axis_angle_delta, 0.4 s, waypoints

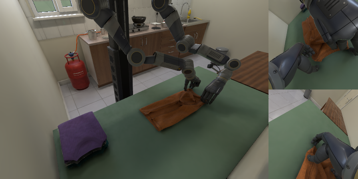R 375 275 817, 0 -1 -100, 1 100 -1, 47, tips 15 16 124, 24 78 125, 6 78 125, -10 40 66, -22 39 60. L 510 271 817, 0 0 -100, 0 100 0, 46, tips 15 -16 125, 21 -77 125, 4 -77 125, -13 -78 122, -28 -80 110. Base. Camera 747 -432 1354, -66 43 -61, 56 83 -2

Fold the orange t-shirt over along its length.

right position: 0.0 -0.3 -0.2; rotation: -0.83 -0.55 -0.01 0.6; gripper: 0.9; thumb: 0.2 2.7 -0.6; index: -0.1 -1.3 -0.2; middle: 0.0 -1.3 -0.3; ring: 0.0 0.0 -0.3; little: 0.1 0.0 -0.3
left position: 0.0 -0.1 -0.2; rotation: 0.01 -0.64 -0.77 0.7; gripper: 3.4; thumb: 0.1 -1.1 -0.1; index: 0.0 0.6 0.0; middle: 0.0 0.4 0.0; ring: 0.0 0.7 -0.1; little: 0.0 0.8 -0.1
base: 0.0 0.0 0.0
